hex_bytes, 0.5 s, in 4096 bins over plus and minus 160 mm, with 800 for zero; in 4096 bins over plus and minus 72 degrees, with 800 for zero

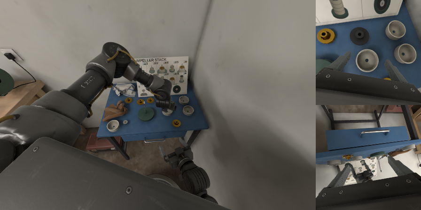R 73 585 210, -34 47 82, -92 0 -38, 110. L 70 592 480, 19 84 51, 94 0 -35, 100. Base. Head 18 50. Camera 1455, 0 77 64, 100 0 0

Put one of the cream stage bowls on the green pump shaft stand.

80080080080080080000072A808969800800800174800800800800800
